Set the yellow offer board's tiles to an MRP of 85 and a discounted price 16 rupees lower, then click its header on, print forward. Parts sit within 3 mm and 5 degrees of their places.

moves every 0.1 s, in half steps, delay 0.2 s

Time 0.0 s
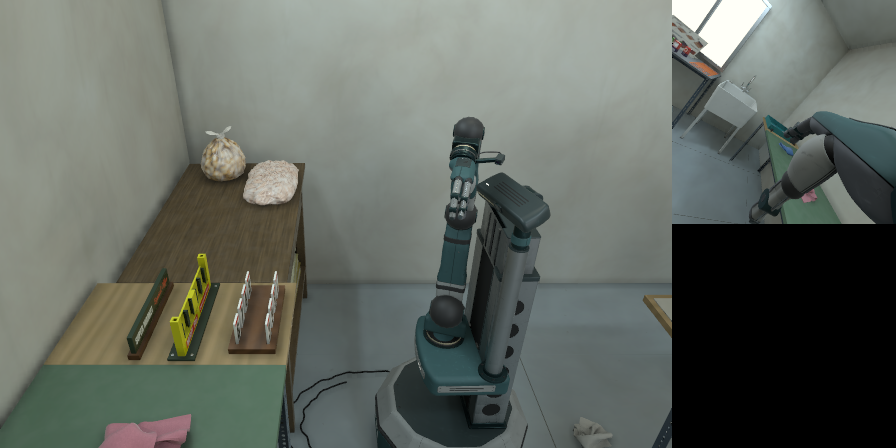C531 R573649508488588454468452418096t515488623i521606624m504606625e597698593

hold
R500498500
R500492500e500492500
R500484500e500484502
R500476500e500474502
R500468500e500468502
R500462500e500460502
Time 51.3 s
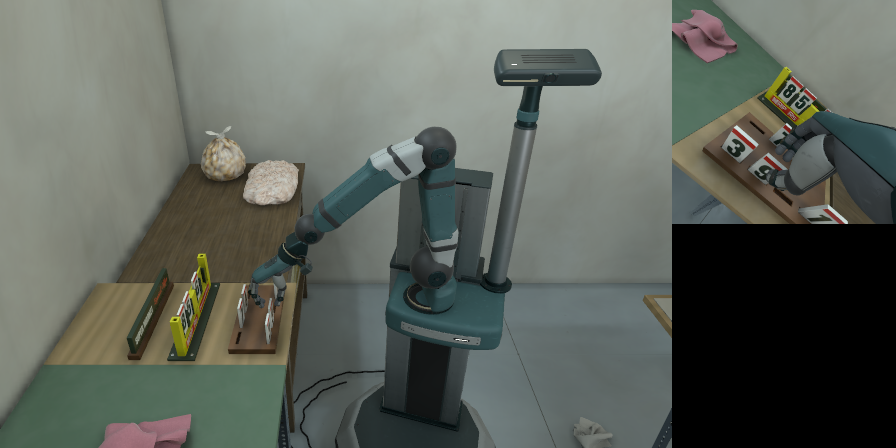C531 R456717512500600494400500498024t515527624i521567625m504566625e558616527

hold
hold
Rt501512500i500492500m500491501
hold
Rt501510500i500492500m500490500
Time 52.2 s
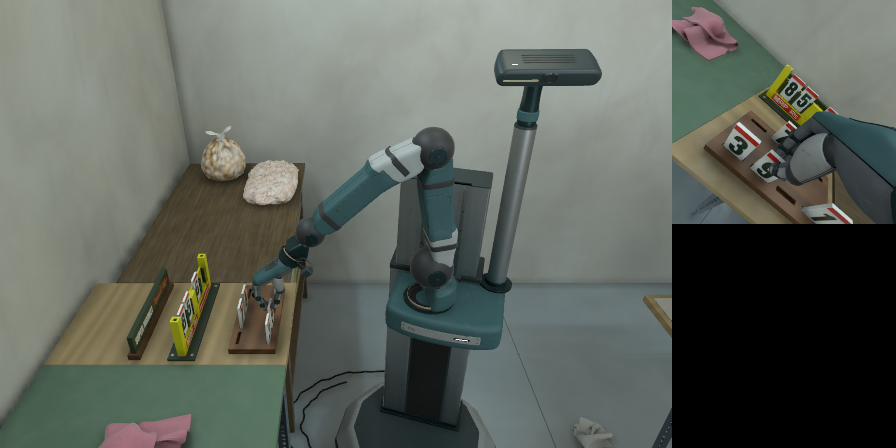C531 R456718512500600494400500498004t516538624i521557626m504556626e557616527

Rt499507499i500495498m500495498
Rt499509498i500494497m500495497
Rt499511497i499493497
Rt499512496m500497497
hold
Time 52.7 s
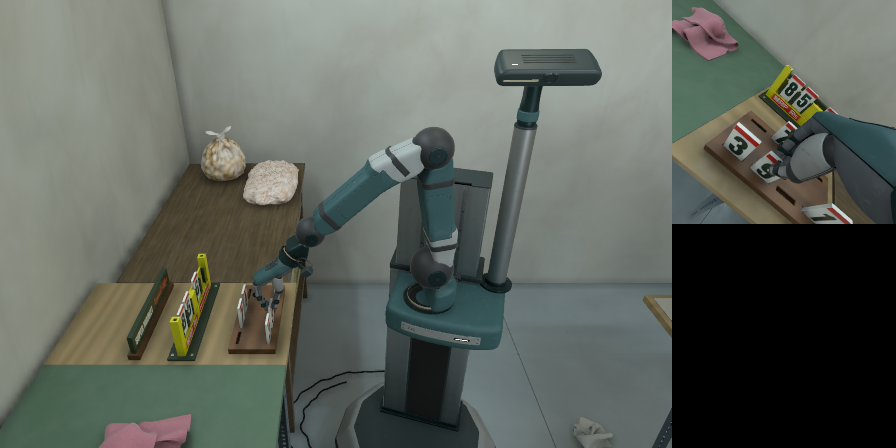C531 R456718512500600494400500498002t515537625i522555625m504554625e557616527

hold
hold
Rt498502499i500499500m501499501
Rt498502498i501498500m501498501
Rt498503497i501497500m501497501
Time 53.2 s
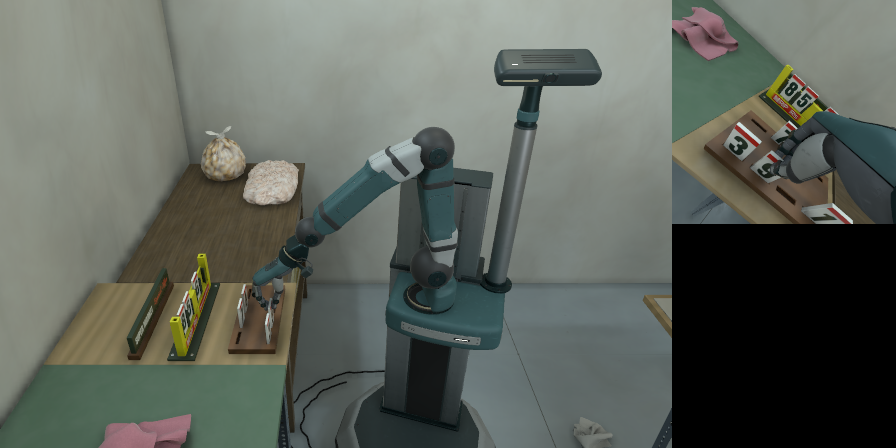C531 R456718512500600494400500498001t515539625i521555625m504555625e557616527

Rt499505496i501495499
Rt500507497m500496499
Rt500507498i499496498m500497498
Rt500502500i499499500m500499500
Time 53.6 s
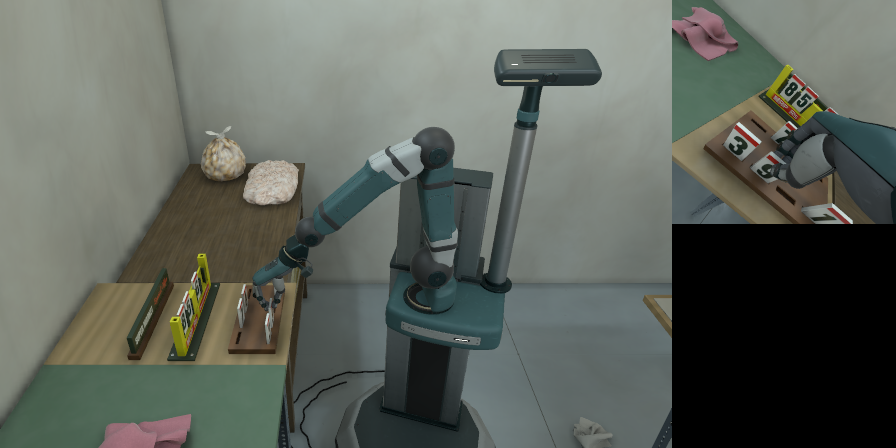C531 R456718512500600494400500498002t513537624i522555626m505555627e557616527

Rt500499500i500502500m500502500
Rt500497500i500504500m500504500
Rt500495500i500506500m500506500
Rt501491500i500511499m500510499
Rt501495501i499508500m500507499
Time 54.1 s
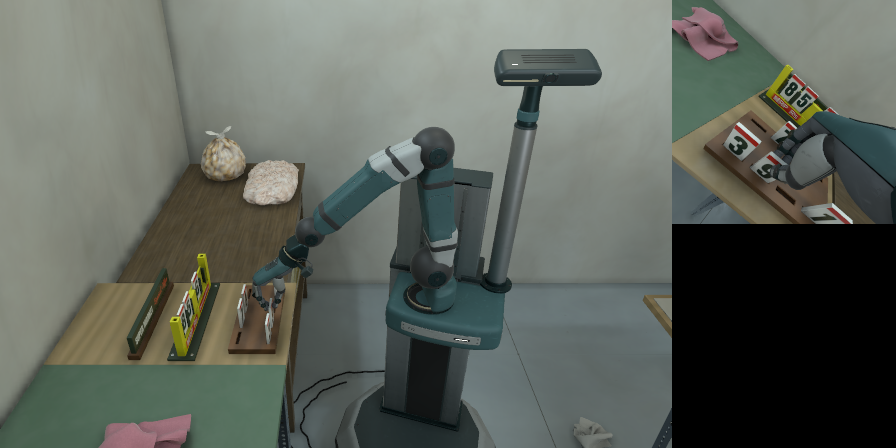C531 R456718512500600494400500498007t513535624i522557626m505557626e557616527

Ri499504500
Rt501500500
hold
hold
hold
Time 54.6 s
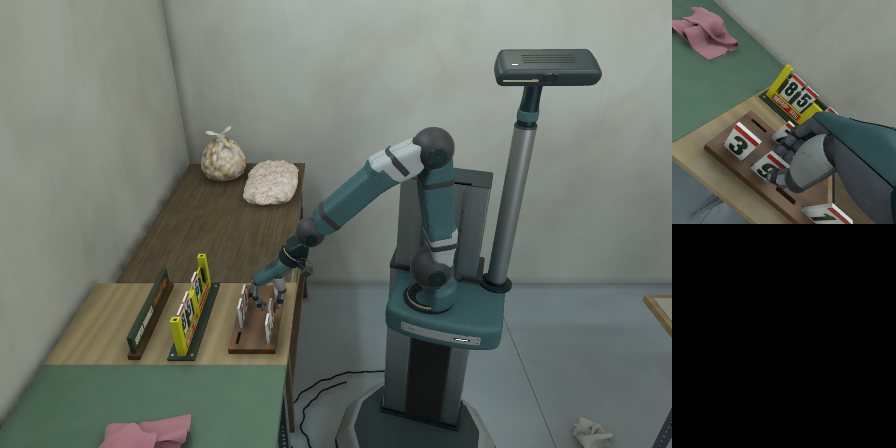C531 R456718512500600494400500498021t514529625i521565626m505565625e557616527

hold
Rt501510501i500492500m499490500
hold
Rt501509500i500492500
Ri500495499
Rt500503499m501498499
Rt500504499i500496499m501497499
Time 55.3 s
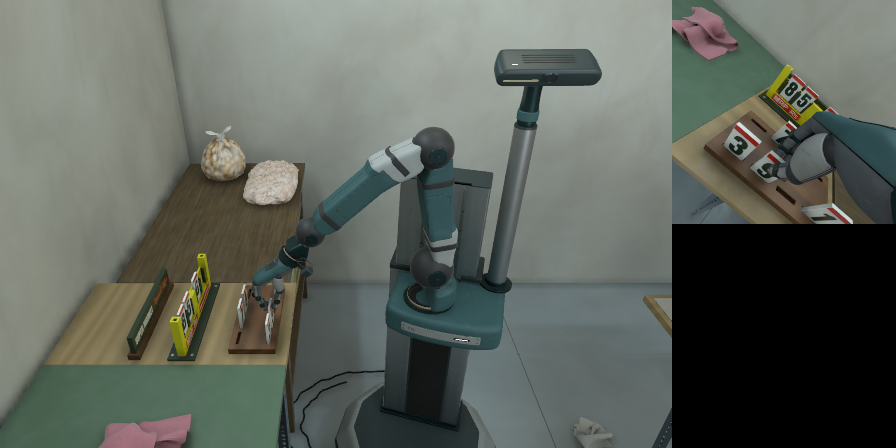C531 R456718512500600494400500498004t516537625i521557626m504556626e557616527

Rt499506498i500494499m501496499
Rt499507497i500493498m501495498
Rt499509497i500492498m500495498
Rt499511496i499493497
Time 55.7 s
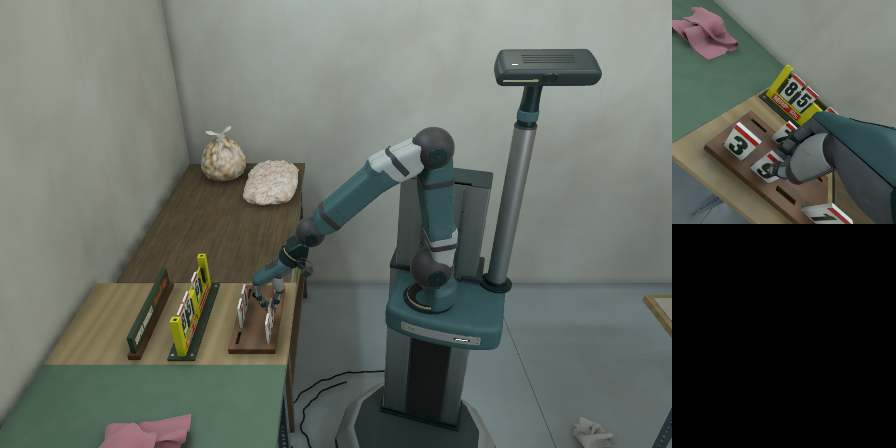C531 R456718512500600494400500498002t516537625i521555626m505555626e557616527

hold
hold
hold
hold
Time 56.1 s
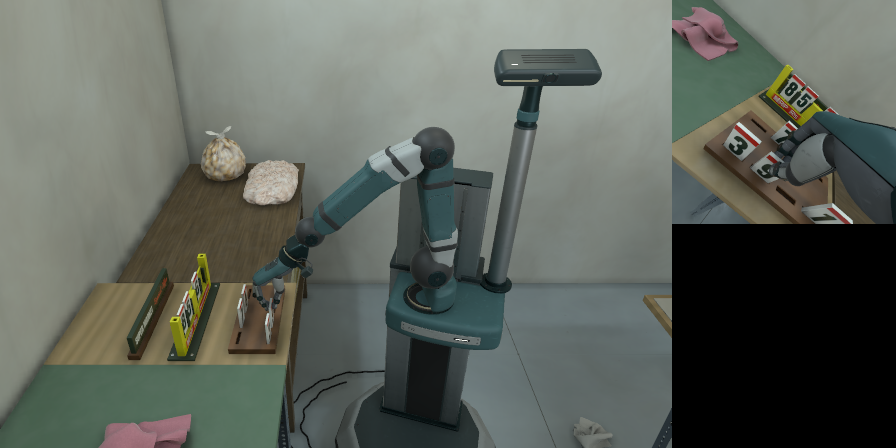C531 R456718512500600494400500498001t515537625i521554625m504554625e557616527

hold
R500486500
R500468500
R500442500
R498424500
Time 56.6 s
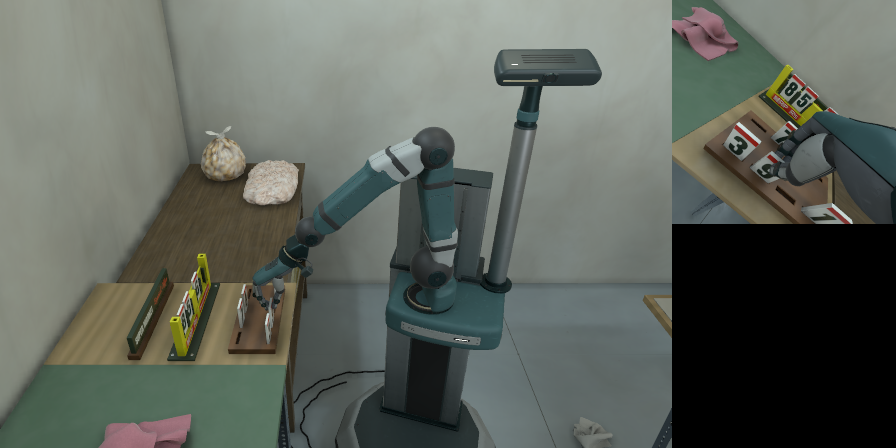C531 R456718512500600494400500498001t515537624i521554625m504554625e558616527

R487412507
R470414517502502500500
R443442530506502499500
R420474543508502499500
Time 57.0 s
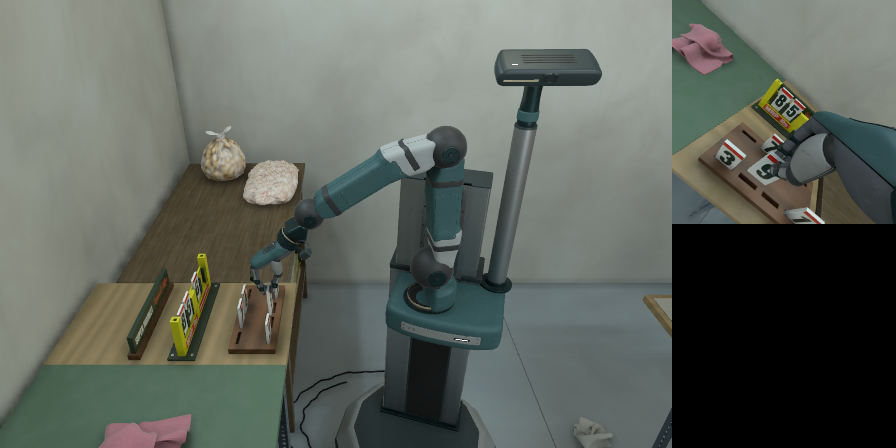C531 R455703513499600494400499498001t515537624i521554625m504554625e565615528

R407496552510500499500
R405502554510500501500
R405502554508500501500
R405502554508500501500
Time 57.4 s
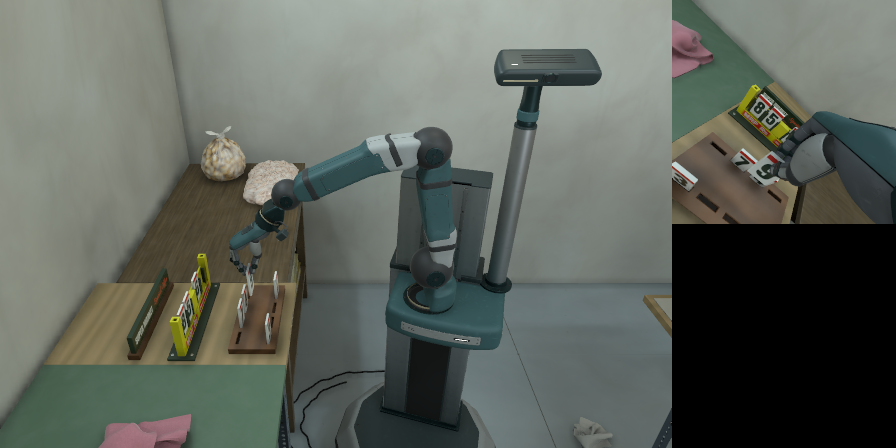C531 R441695521501600499400501499001t515537624i521554625m504554625e554616527

R407504552508498501500
R415504549508496503500
R432502541508498503500
R449502532504498502500
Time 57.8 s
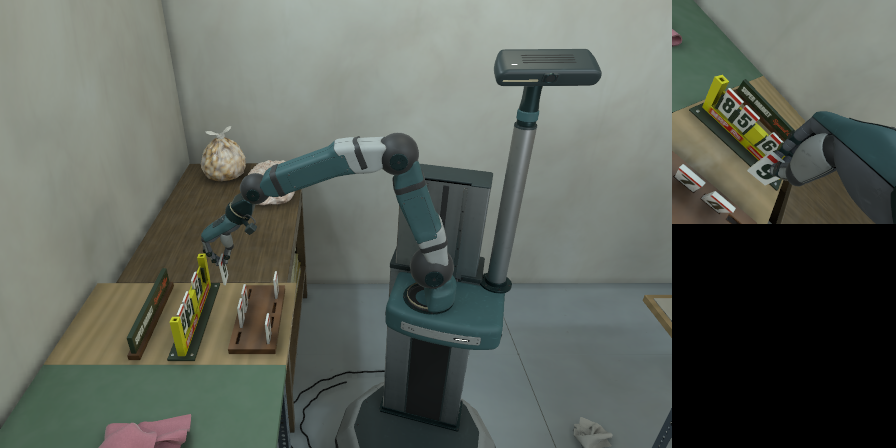C531 R421695531501600505400501498001t515537624i521554625m504554626e535620529

R474500517
R491500507
R500500502500500502500
hold
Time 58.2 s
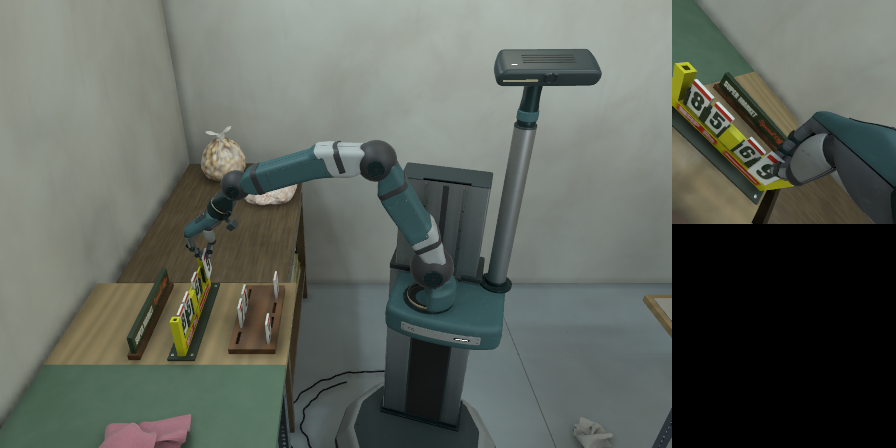C531 R410696538501600509400501497001t515537624i521554625m504554626e525625531

R498500502500500502500
R491502509500500504500
R484506516500502504500
R480508518500502504500
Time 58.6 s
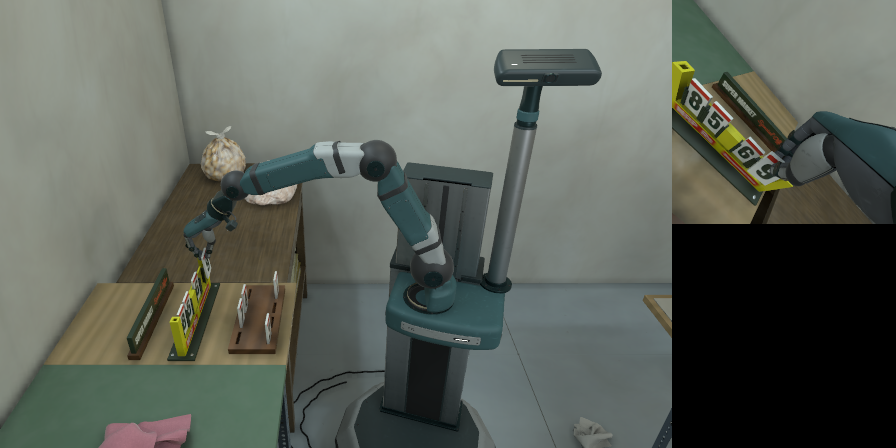C531 R410696538500600509400500497001t515538624i521554625m504554626e525625531

R479506514500502504500
R481504508
R480502504500500502500
R484500502
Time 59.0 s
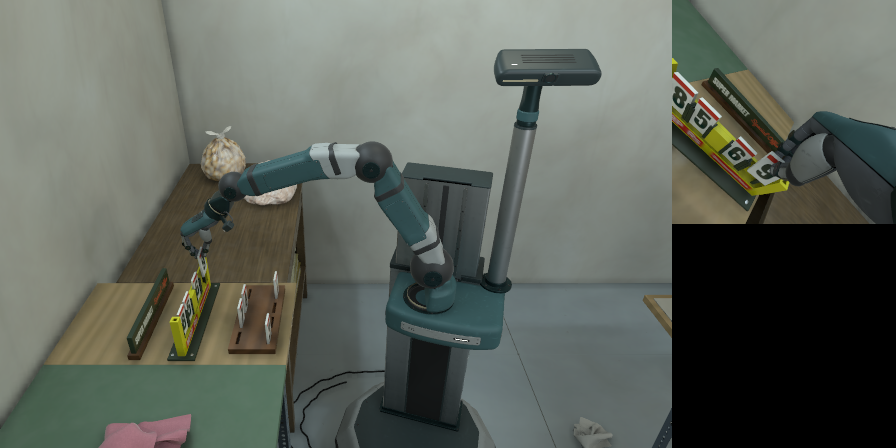C531 R406697541497600509400497498001t515538624i521554625m504554626e522626532

R490500499
R495500492
R499500488
R499502492
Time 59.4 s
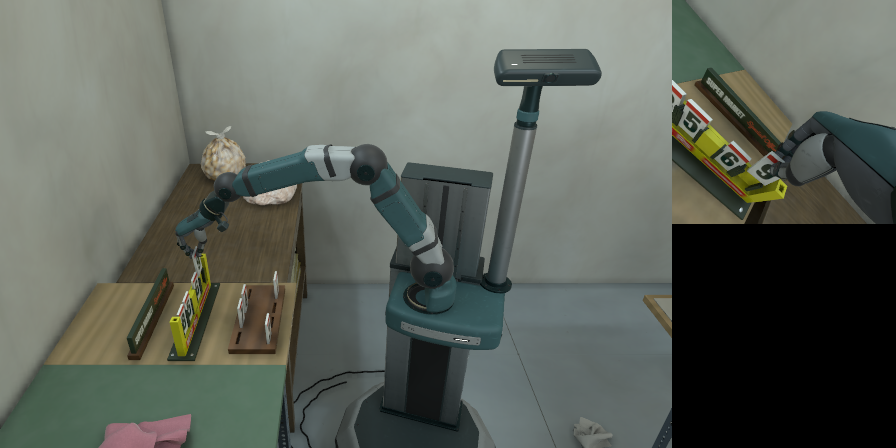C531 R403697542496599510400497498001t515538624i521554625m504554626e519628532

R500506498
R500508500
R500508502
R503508506498504500500
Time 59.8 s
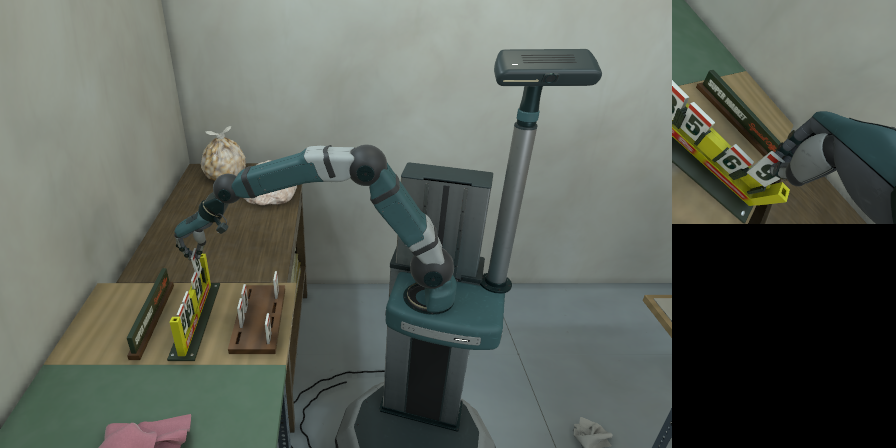C531 R402698541496600509400496498001t515538624i521554625m504554626e519628532

R503506510496506500500
R501504510496506500500
R501502510496506500500
R501502508
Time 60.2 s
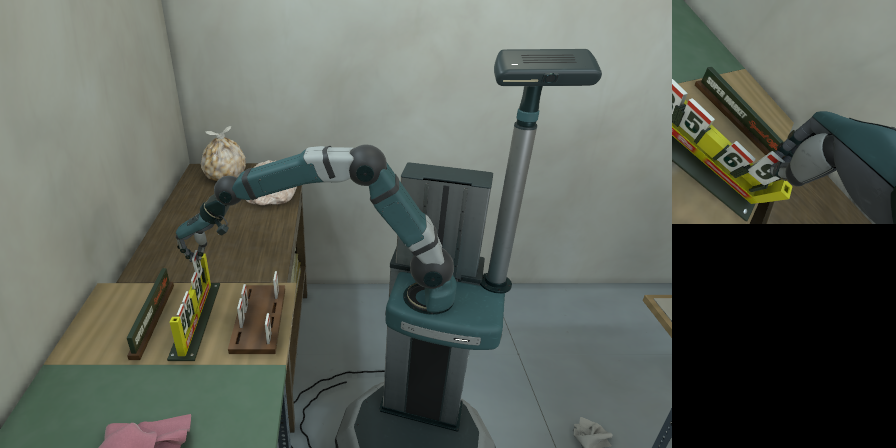C531 R403700542496600508400496500001t515538624i521554625m504554626e519628532

hold
hold
hold
hold
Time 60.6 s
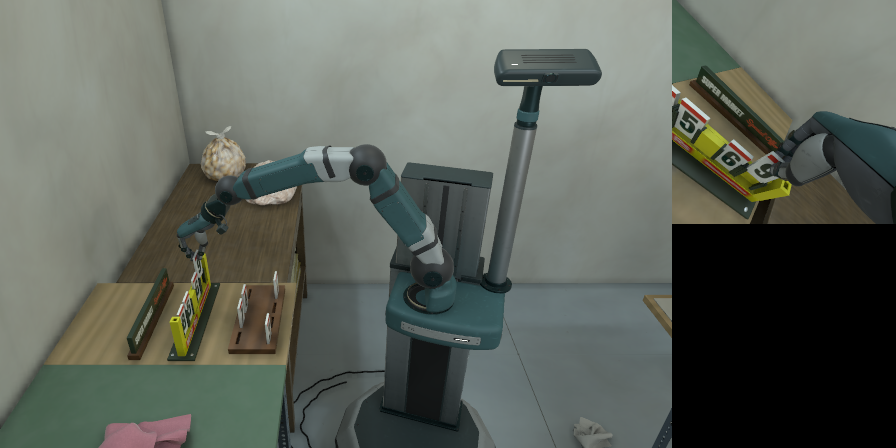C531 R403700543496600506400496503001t515538624i521554625m504554626e519628533

hold
R500500504
hold
R500500502500500500500
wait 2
R502512502
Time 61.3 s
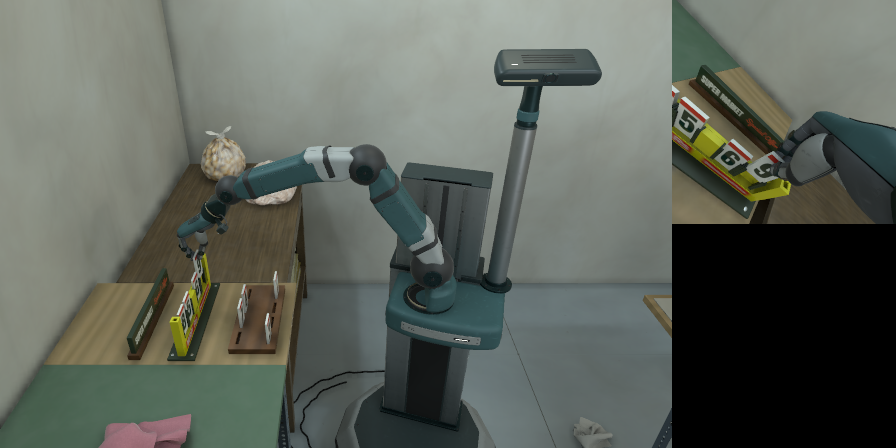C531 R403700543496600507400496503001t515538624i521554625m504554626e519628533

R502526502
R500538502
R500542502
R500534502
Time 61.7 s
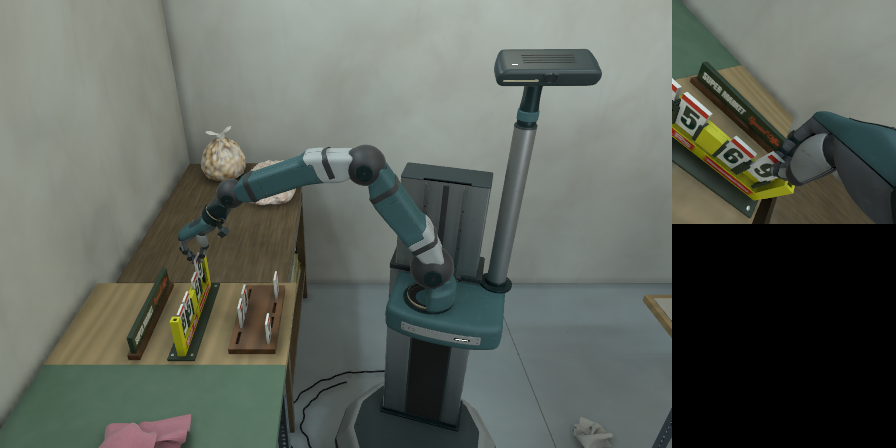C531 R403703543496600507400496503001t515538624i521554625m504554626e519628533

R500522500
R500510500
hold
hold
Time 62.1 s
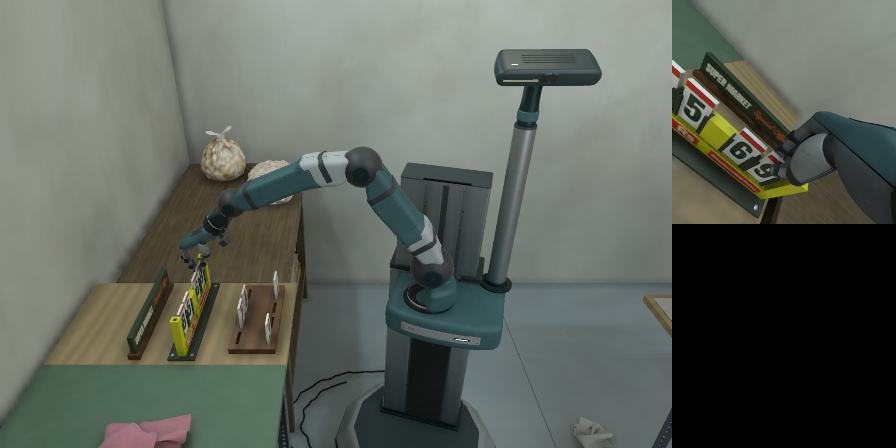C531 R403710543497600507400496503001t515538624i521554625m504554626e517630533

Rt499502500i500501500m500500499
Rt500501500i500501500m500500499
Rt500499500m500501500
Rt500497500i500502500m500502500
Rt500495500i500504500m500505500
Rt500484499i500516499m500515499
Rt501488500i500514500
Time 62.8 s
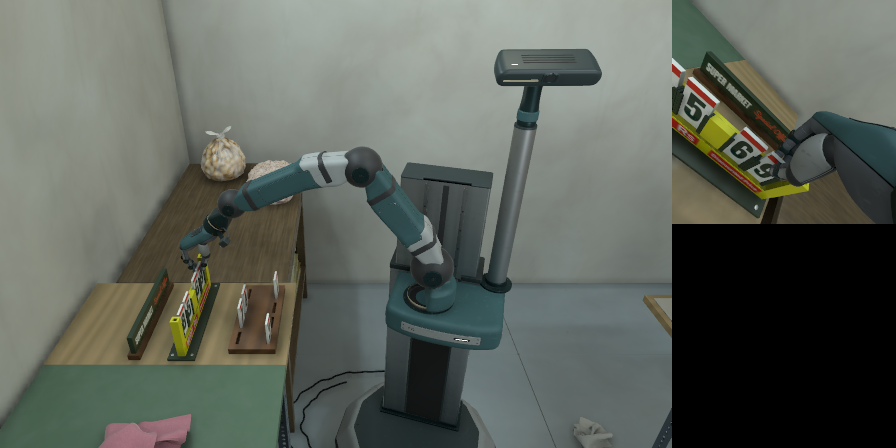C531 R403710543496600507400496503005t514536625i521556625m504556626e517630533

Rt501492500i500510500
Rm500503500
hold
hold
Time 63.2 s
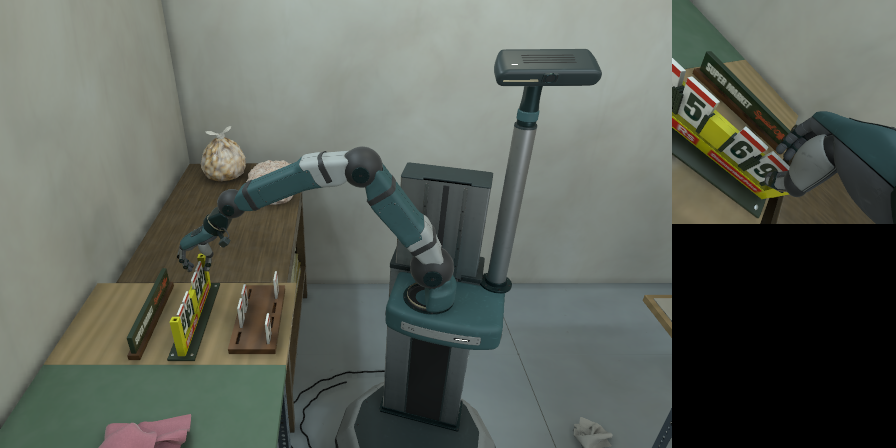C531 R403710543496600507400496503030t515524625i521569625m504569625e517630533

R500494500
R500486500
R500474500
R498464498
R478462484500498498500
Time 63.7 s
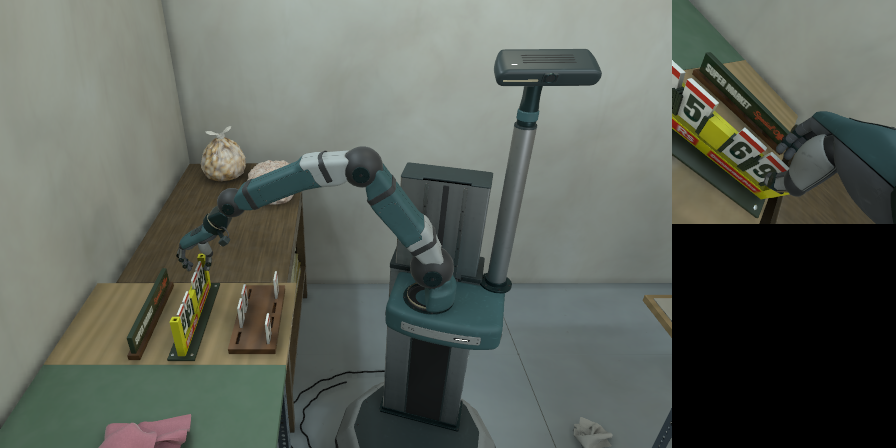C531 R403709543497600507400496503032t515523625i521570625m504570625e517630533

R456470466498496498500
R437494452496496498500
R430514447496496498500
R430532447496496498500
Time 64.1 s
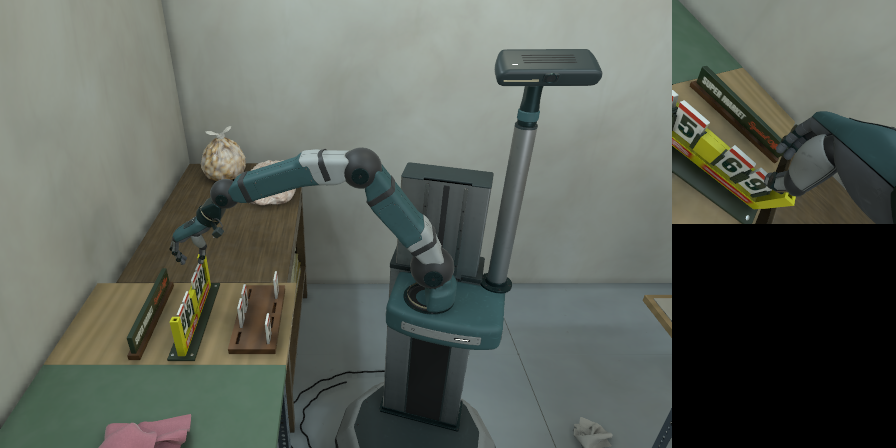C531 R398702540497600506400497502032t515523625i521570625m504570625e515631532

R434544449496496498500
R436550450
R439548452496498500500
R450540461
